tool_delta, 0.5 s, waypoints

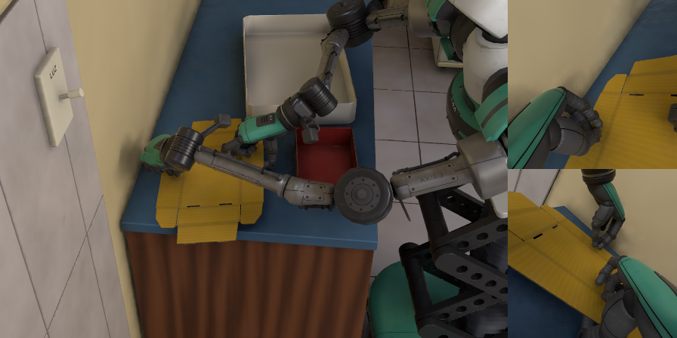R -21 977 1160, -23 97 -1, -97 -23 -3, 28, tips 16 17 107, 16 77 108, 6 43 74, -10 40 66, -21 39 60. L -170 965 1133, 8 96 26, 65 15 -74, 0, tips 16 -44 123, 24 -56 125, 6 -53 123, -10 -41 61, -22 -40 56. Base. Camera 981, 0 65 76, 100 1 0

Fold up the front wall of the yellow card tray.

R500503502500500500501t500500500i500499500m500500501r500500500l500500500 L513526478493495525513t499510501i500496500m501494502r500501503l500501503 B500500500
